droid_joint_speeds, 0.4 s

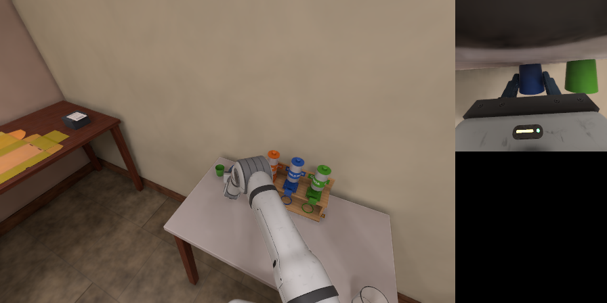R joints -26 79 74 -151 45 -14, 811 273 30, 93 6 -35, -7 100 -1, 49. Torso joints 576. Base. Camera 7 166 856, 75 14 -65, 19 -98 0

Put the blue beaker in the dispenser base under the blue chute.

[-0.01, -0.12, 0.15, 0.00, 0.03, 0.02, 0.58, 0.000, 0.000, 0.000, 0.000]
